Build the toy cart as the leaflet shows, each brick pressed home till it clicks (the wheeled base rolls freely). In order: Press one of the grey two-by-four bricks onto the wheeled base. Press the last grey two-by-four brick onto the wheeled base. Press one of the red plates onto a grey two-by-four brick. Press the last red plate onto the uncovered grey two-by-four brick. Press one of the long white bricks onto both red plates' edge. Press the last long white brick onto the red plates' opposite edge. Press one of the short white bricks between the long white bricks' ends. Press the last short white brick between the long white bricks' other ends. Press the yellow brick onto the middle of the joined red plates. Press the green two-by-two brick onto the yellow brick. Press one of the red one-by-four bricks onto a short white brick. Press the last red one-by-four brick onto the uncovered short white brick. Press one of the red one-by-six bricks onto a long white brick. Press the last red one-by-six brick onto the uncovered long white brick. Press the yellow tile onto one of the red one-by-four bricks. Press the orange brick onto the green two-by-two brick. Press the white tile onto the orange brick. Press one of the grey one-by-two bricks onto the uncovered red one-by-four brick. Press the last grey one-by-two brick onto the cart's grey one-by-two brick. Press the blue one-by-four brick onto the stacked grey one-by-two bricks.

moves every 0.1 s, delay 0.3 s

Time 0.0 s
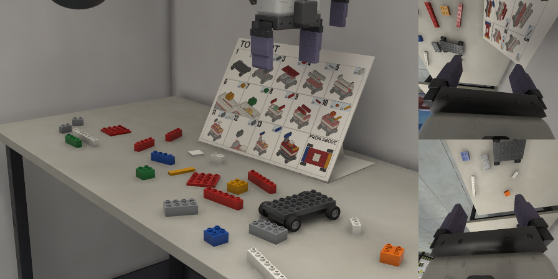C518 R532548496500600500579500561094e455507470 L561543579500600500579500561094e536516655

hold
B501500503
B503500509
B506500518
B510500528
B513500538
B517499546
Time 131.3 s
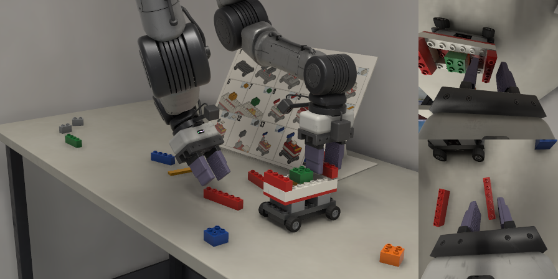C518 R505615540548575454430500428035e487545488 L556603527499600501584500554038e519543598

R500506500 L493495495501500498500
R500506500 L489499493501500497500
R499505500 L487502492501500497500
R500505500 L491503494502500497500
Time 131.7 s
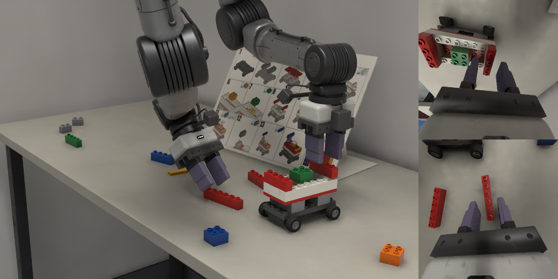C518 R505617540548575454430500428035e487545489 L556598526500600501584500554038e520543599

R500504500 L496504497
R501503500 L500506500500500500500
R500502500 L500508501
R500502500 L500507500498500502500
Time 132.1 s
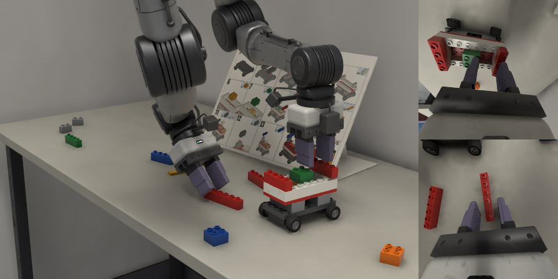C518 R505620540548575454430500428035e486545490 L551599523505600503584494554038e518543597

L500507500496500505500
L500507500496500506500
L500506500
L499503500500500500500
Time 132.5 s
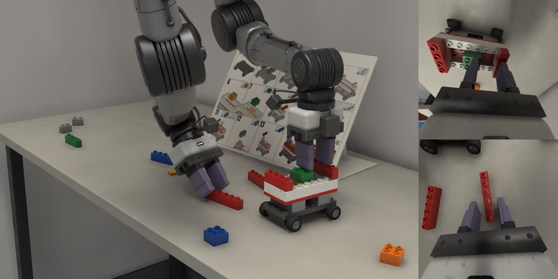C518 R505621540548575454430500428035e486545491 L551601524501600500584499554038e518543597

L499499500501500499500
L499496500
hold
hold
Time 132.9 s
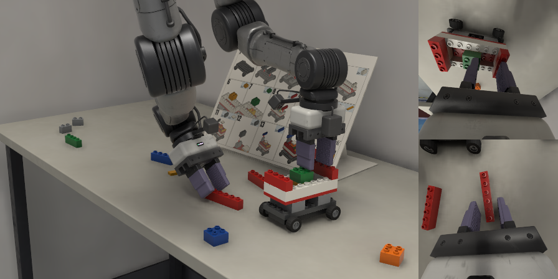C518 R505621540548575454430500428035e486545491 L551601524500600500584500555038e518544597

hold
R500500500500500500464
hold
hold
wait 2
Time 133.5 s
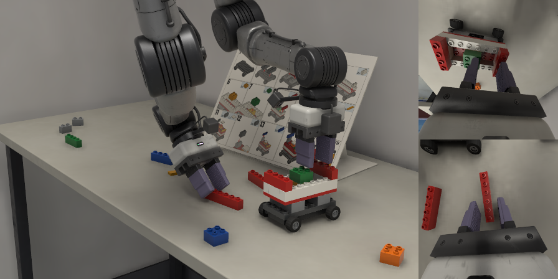C518 R505621540548575454430500428035e486545491 L551600524500600500584500555038e518543597

hold
hold
hold
L500498500
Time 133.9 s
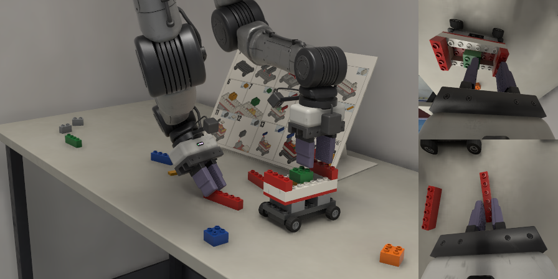C518 R505621540548575454430500428015e486545491 L551600524500600500584500555038e518543597

L500491501500498500500
L500482502501495500500
L497476505503486502500
L495474507504477504500
L493477510505473505500
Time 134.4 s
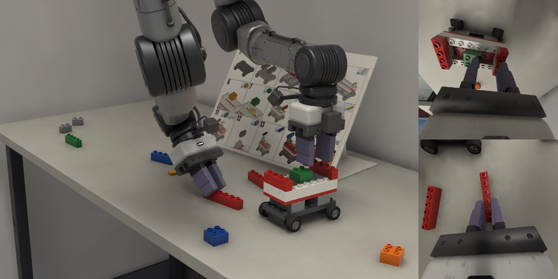C518 R505621540548575454430500428014e486545491 L551597524500600500583500556038e517544598

L492480512505472506500
L490484514504471506500
L489487516503470507500
L488490517503470507500
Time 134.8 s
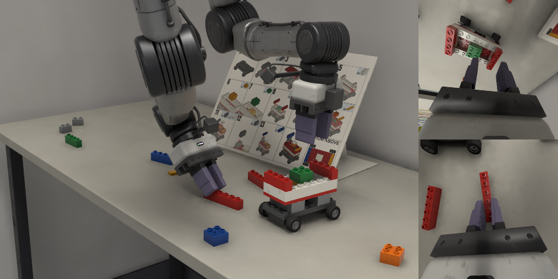C518 R505621540548575454430500428014e486545491 L549586528493600505559500581038e512545596

R500499500 L488492518502471507500
R500493500 L488495518501471507500
R501485500500499500500 L488497519500471507500
R504475498500493500500 L488499518500471507500
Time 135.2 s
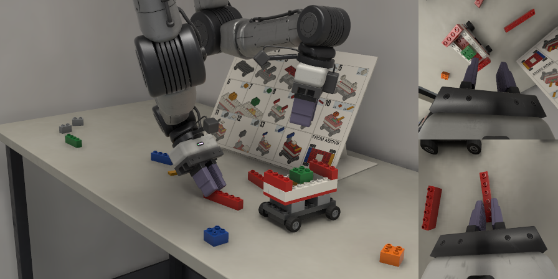C518 R505621540548575454430500428014e486545490 L544581535481598503518500598038e501547596

R507469495500485500500 L488502518499471507500
R511468493500481500500 L488504517498471507500e468499503
R514471491499479500500 L488505516497471507500
R517475490500477500500e531483470 L490507517496471506500
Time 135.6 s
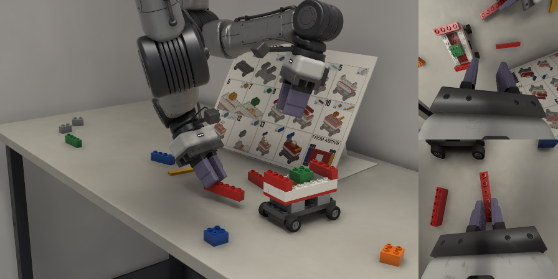C518 R506614540550575456434500425014e488545486 L540580542472596494479500598038e491548597

R518478487500477500500e533480469 L490509516495471505500
R520480485500478500500 L491510515495471505500
R521482485500478500500 L492512514495471504500
R523485485500478501500e525474467 L493513513495471503500e471493504
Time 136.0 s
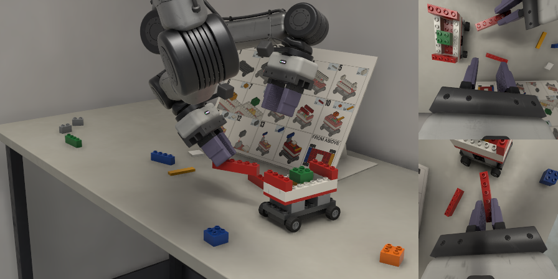C518 R512600536562575476464500407014e503537470 L534582550469591473435500576038e472546596

R523487484500478501500e514476463 L493514512494471503500e472492506
R523489484500477500500e503478459 L495515513493471503500e472490499
R522490482500477500500e503475461 L495517510493471502500e473489501
R523492481500478500500e503474463 L496519510493471500500e474489501
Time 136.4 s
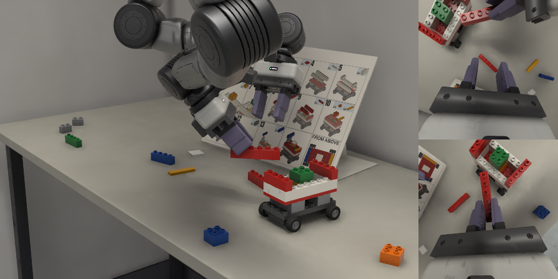C518 R522593529565576498497500400014e513526455 L531588556480587454408500540038e459543596

R524494483500478500500e504472466 L498519511493471499500e475489504
R525497481500478501500e501473468 L498521508493471499500e479490507
R526499479500479501500e502473473 L499525508494472499500e483491506
R524506480500486500500e504480483 L499530507495478498500e491496509
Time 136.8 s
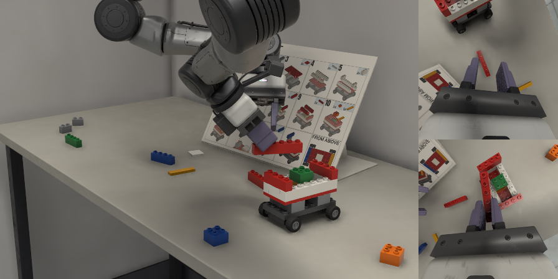C518 R530589522563576517526500403014e514518442 L529594561499581442400500502038e450539596

R520512483500493500500 L499534506496485498500e500500510
R511514492 L500528505498492499500e505503505
R503511497 L500519501e506503501
R499507500500500500500 L500509499e504502500
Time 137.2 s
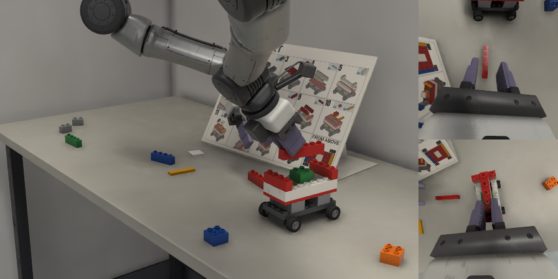C518 R541589513555576534552500415014e515507431 L528605564524575439407500463038e443536599

Le501501500
hold
L500500500
hold
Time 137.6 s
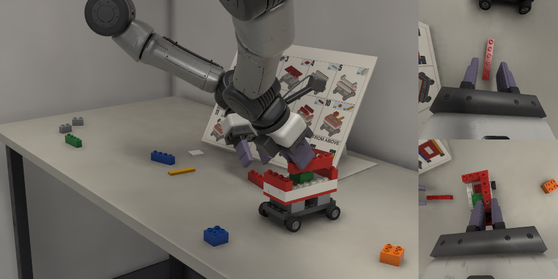C518 R544594511554576535554500416014e515508432 L528614565529574439410500457038e446537601

R500502499
R501504499
R500505499
R500504500
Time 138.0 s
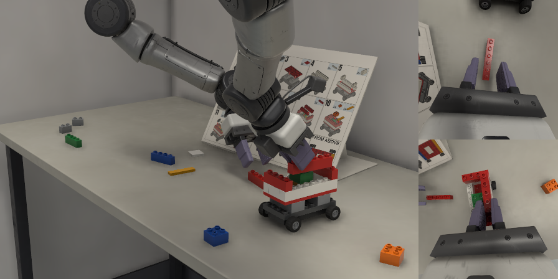C518 R544594511554576535554500416014e515508432 L528614565529574439410500457038e446537601

R501503501
R502502501
R501503501
R500503500
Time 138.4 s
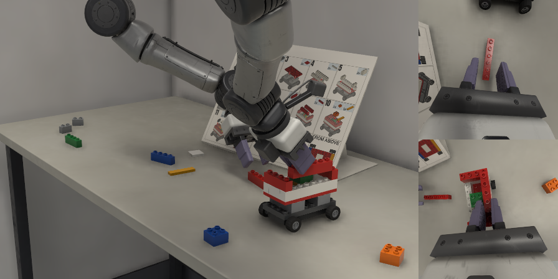C518 R544596511554576535554500416014e514509432 L528614565529574439410500457038e446537601

R499504500501500499500
R499504500501500498500
R499504500
R499504500
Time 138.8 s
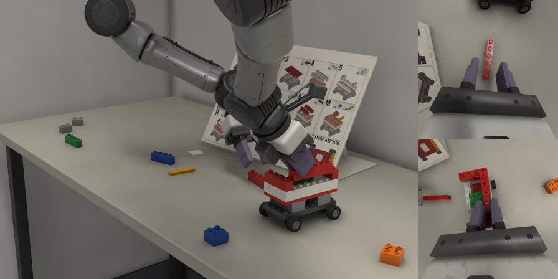C518 R544597511554576535554500416014e514509433 L528614565529574439410500457038e446537601

hold
hold
hold
R500502500
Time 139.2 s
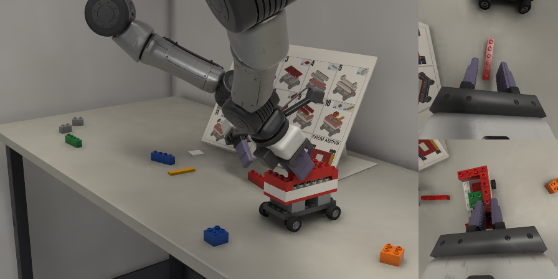C518 R544599511556575536554500416014e513511433 L528614565529574439410500457038e446537601

R501503500
R500504500501500499500
R500505500
R500504500500500500500
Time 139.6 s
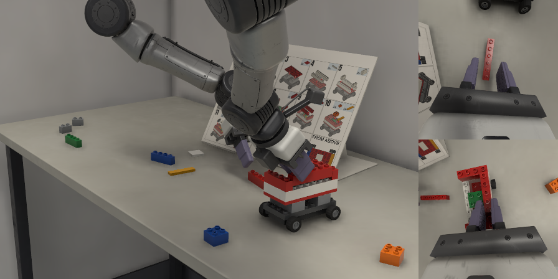C518 R544600511556575536554500416014e512512433 L528614565529574439410500457038e446537601

R500503500499500501500
R499502500
R499500499
hold
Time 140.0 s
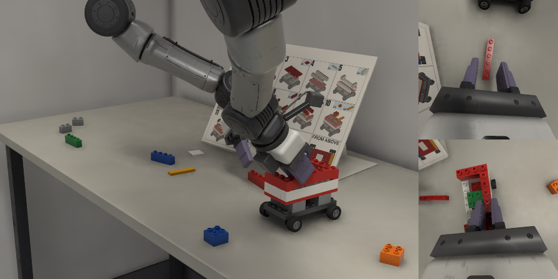C518 R544601512556574536554500416014e512513434 L528614565529574439410500457038e446537601

hold
R500500500500500500500
hold
hold
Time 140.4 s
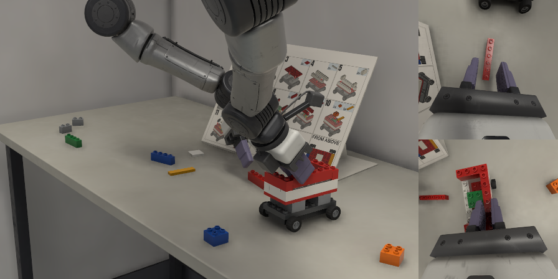C518 R544601511556575536555500416014e512512434 L528614565529574439410500457038e446537601

hold
hold
hold
R500500500500500500514
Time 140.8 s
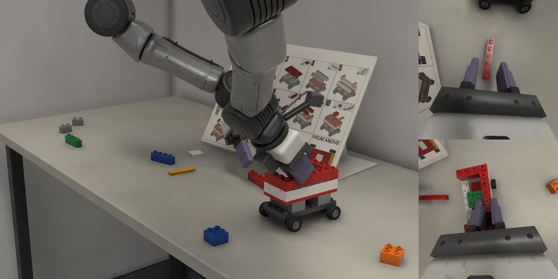C518 R544601511556575536555500416014e512512434 L528614565529574439410500457038e446537601

hold
hold
hold
hold
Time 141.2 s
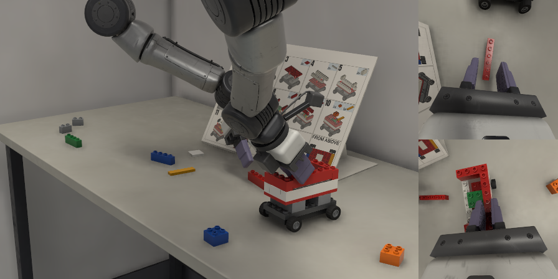C518 R544601511556574536555500416014e512512434 L528614565529574439410500457038e446537601

hold
R500499500
R500494500 L499503500
R500489500 L499506500
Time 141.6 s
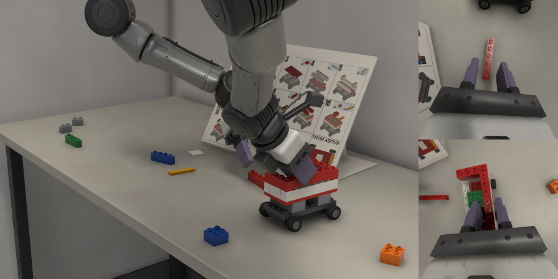C518 R544601511556575536555500416028e512512434 L528614565529574439410500457038e446537601

R500488499 L499507499
R502489500 L500507500
R511493500 L500506500
R521497501 L500505500
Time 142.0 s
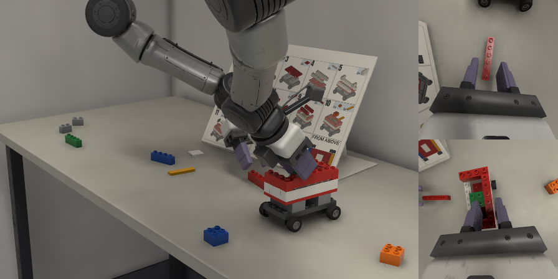C518 R544598512556575536555500416028e512511433 L528616565529574439410500457038e446538601

R524500501 L500505500
R518502501501500500500 L500505500
R510505501 L500505500
R503508500 L499504500
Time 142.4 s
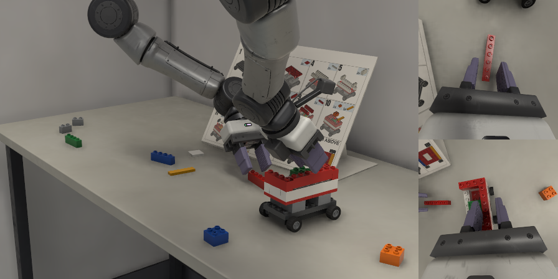C518 R550595512556575536555500416028e515508432 L528618565529574439410500457038e447538601

R500512500 L500503500
R499513500 L500502500
R498511499
R497508499
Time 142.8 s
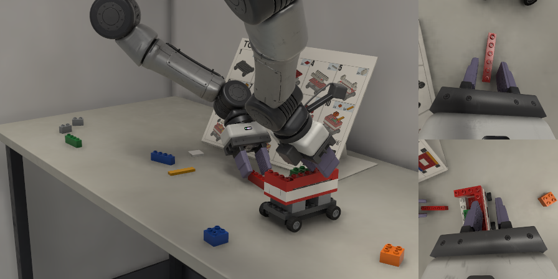C518 R554598512556574537554501416028e516509435 L528620565529574439410500457038e448539601

R497502499
R497496499
R499494500
hold
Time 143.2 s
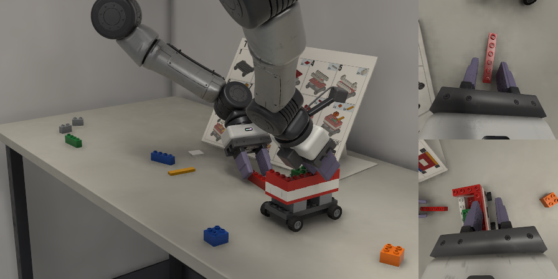C518 R554599512556574538555501416028e516510435 L528621565529574439410500457038e449539601

R500499500
hold
hold
hold
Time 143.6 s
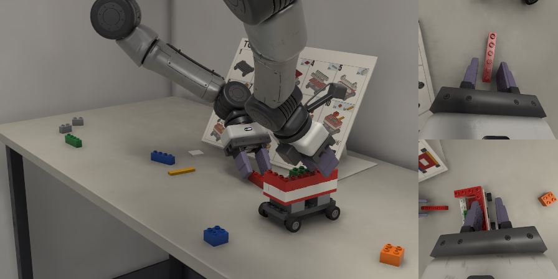C518 R554597512556574537554500416028e517509434 L528621565529574439410500457038e449539601

R500500500500500500524 L500500500500500500462
hold
hold
hold
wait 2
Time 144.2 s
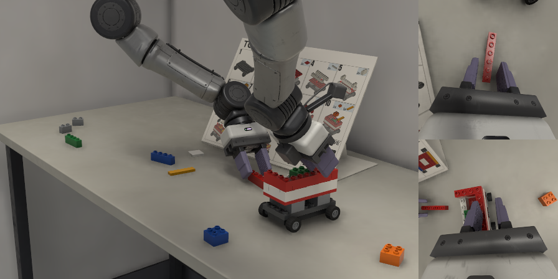C518 R554597512556574537554500416028e517509434 L528621565529574439410500457036e449539601

hold
hold
R502497498499501500500 L500495500
R505492494499502501500 L500487499501501500500
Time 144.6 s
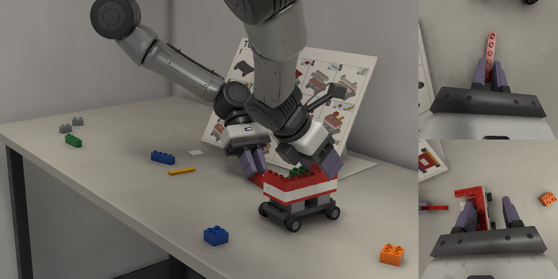C518 R554597512556574537554500416052e517509434 L528621565529574439410500457014e449539601

R509491487498507504500 L501477495500508500500
R515496479496514508500 L503470489500518500500
R519501476495519512500 L506469486500526500500
R519504475495522514500 L508471482500529500500
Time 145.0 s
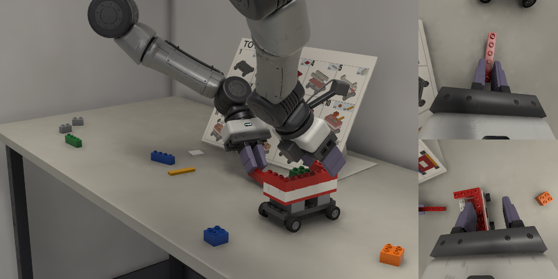C518 R555595509556576532550500413052e518506433 L528615564526574438408500461014e447538602

R517507474495522514500 L509474478500530500500
R516509474496522515500 L509477476500530500500
R516510475498523515500 L511480476501530500500
R516511476499523515500 L512482475501530500500
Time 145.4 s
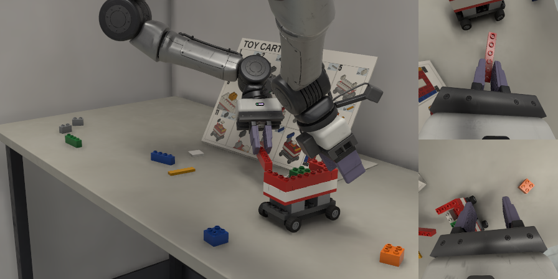C518 R562596499548587513525501403052e523501434 L530604558503575434400500496014e453541608

R514512477501522515500 L512484474500530501500
R514513478502522515500 L513486473500530501500
R514515480503522515500 L514487473500530500500
R513517482504522514500 L514489473500529499500
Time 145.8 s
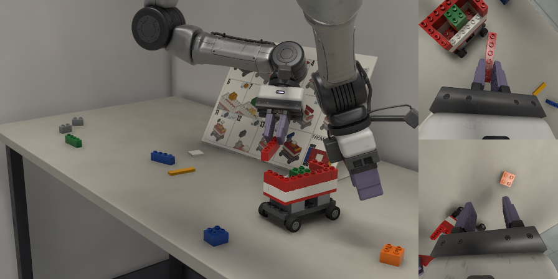C518 R570601487527596497487500401052e530498439 L535595545470575441411500545014e478547610

R510521484505520512500 L515494472500525500500
R509526486504515509500 L516499469500519500500
R506525490503509506500 L514505475500511500500
R502520497 L507511489
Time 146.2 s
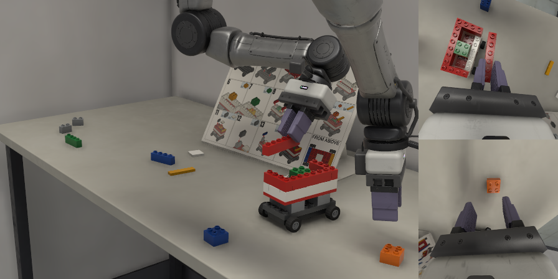C518 R575608480507600497460500409052e532500444 L541590535451576457434500575014e495548605

R499512500500501500500 L501511499
R499505501 L499506501
hold
hold
